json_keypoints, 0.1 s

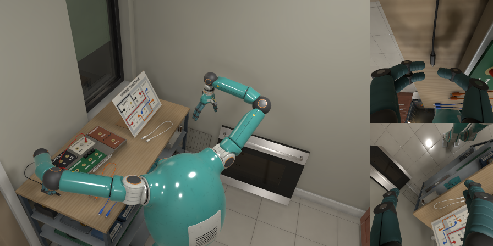R 318 -355 330, 0 0 -100, 0 100 0, 126, tips 0 -75 146, 12 74 147, -12 74 147. L 433 509 38, -24 -5 -97, 46 -88 -7, 22, tips 0 20 129, 12 -19 130, -12 -19 131. Base. Camera -722 527 1386, 62 -44 -64, -53 -84 7
{"right": {"points": [318.2, -354.9, 449.5, 318.5, -427.9, 329.6, 318.5, -281.8, 329.5], "thumb": [0.0, -74.9, 145.6], "index": [11.5, 73.6, 146.7], "middle": [-11.5, 73.6, 146.7]}, "left": {"points": [461.9, 514.8, 154.9, 443.1, 490.7, 37.0, 423.8, 527.5, 39.9], "thumb": [0.0, 19.8, 129.1], "index": [11.5, -18.9, 130.3], "middle": [-11.5, -18.9, 130.6]}, "base": [0.0, 0.0, 0.000]}

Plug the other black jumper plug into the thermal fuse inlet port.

{"right": {"points": [318.7, -354.6, 449.3, 318.9, -427.7, 329.3, 318.9, -281.6, 329.3]}, "left": {"points": [466.1, 518.3, 130.6, 447.4, 493.0, 13.0, 426.5, 529.1, 16.0], "thumb": [0.0, 20.0, 129.1], "index": [11.5, -18.8, 130.3], "middle": [-11.5, -19.3, 130.5]}, "base": [-0.1, 0.1, 0.000]}
